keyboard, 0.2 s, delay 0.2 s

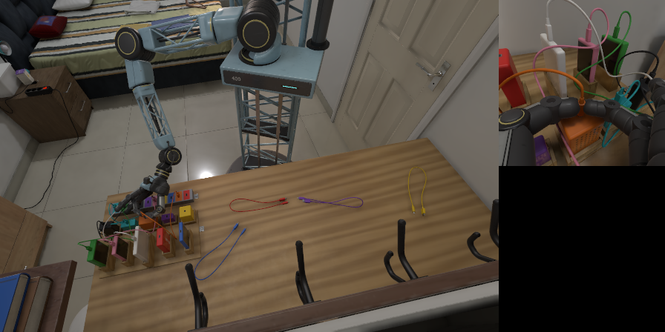R -480 905 406, -33 30 -90, -94 -1 34, 3, tips 0 -15 157, 30 102 173, 0 11 159, -30 100 174. Camera 1016, -3 81 58, 100 4 0

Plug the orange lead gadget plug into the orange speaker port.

> f4 x3 index 0 -2 1
